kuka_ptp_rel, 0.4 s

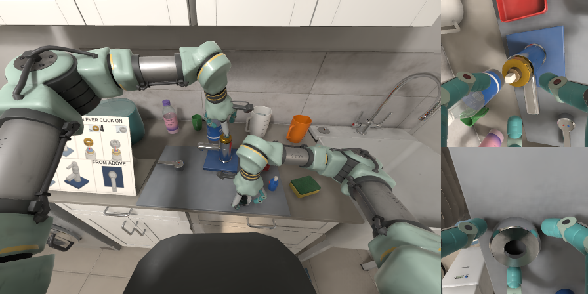R joints 72 29 -78 125 -146 127 -89, 380 -94 28, 0 0 -100, 73 -68 0, 66, tips 0 -41 146, 36 20 146, -36 20 146. L joints 110 15 -95 93 -116 90 -117, 557 -22 222, 35 -16 -92, -93 -21 -31, 59, tips 0 38 146, 32 -19 147, -32 -18 147. Torso joints 350. Base. Head -1 42. Camera 110 -2 530, 74 -1 -68, -2 -100 0

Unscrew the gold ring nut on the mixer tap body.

R: PTP_REL {A1 1.01, A2 -0.15, A3 0.53, A4 0.20, A5 0.90, A6 0.74, A7 0.00}
R: GRIP(66.5)
L: PTP_REL {A1 -0.04, A2 -1.57, A3 -0.80, A4 -3.83, A5 2.37, A6 1.52, A7 -4.14}
L: GRIP(58.8)
